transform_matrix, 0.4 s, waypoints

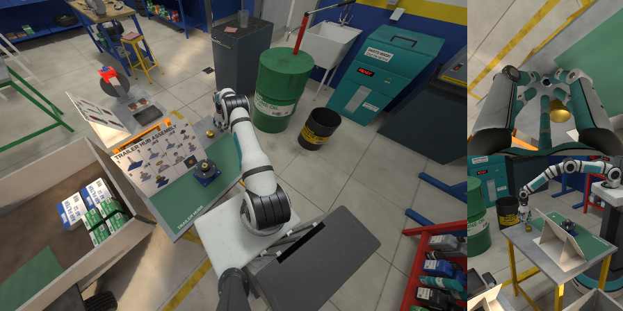R 735 -200 43, 0 0 -100, -20 98 0, 35, tips 0 -29 146, 23 -8 145, 14 19 145, -14 20 145, -23 -7 145. Base. Camera 4 149 894, 46 -29 -84, -52 -85 0
matrix: -0.980 -0.198 0.001 0.735 -0.198 0.980 0.003 -0.200 -0.001 0.002 -1.000 0.043; gripper: 0.035; thumb: 0.000 -0.029 0.146; index: 0.023 -0.008 0.145; middle: 0.014 0.019 0.145; ring: -0.014 0.020 0.145; little: -0.023 -0.007 0.145
base: 0.000 0.000 0.000

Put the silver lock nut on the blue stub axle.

matrix: -0.980 -0.198 0.003 0.736 -0.198 0.980 0.002 -0.199 -0.003 0.001 -1.000 0.042; gripper: 0.038; thumb: 0.000 -0.027 0.147; index: 0.026 -0.009 0.147; middle: 0.017 0.022 0.146; ring: -0.016 0.022 0.147; little: -0.026 -0.009 0.147
